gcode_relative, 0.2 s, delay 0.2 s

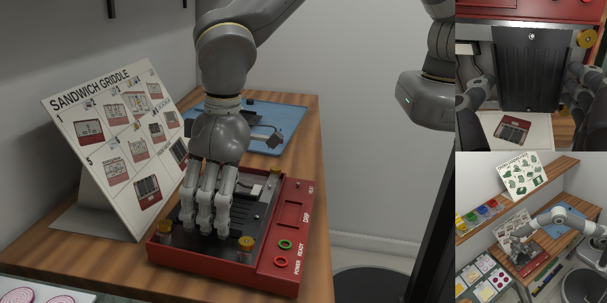R 534 449 945, 1 0 -100, 7 100 0, 117, tips 0 -72 176, 30 67 178, 0 68 178, -30 68 178. Base. Camera 403 980 1301, 20 -89 -42, -97 -23 3

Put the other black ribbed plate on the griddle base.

G91 G1 X0.1 Y0.3 Z3.4 A0.0 B0.0 C0.0 S120.3
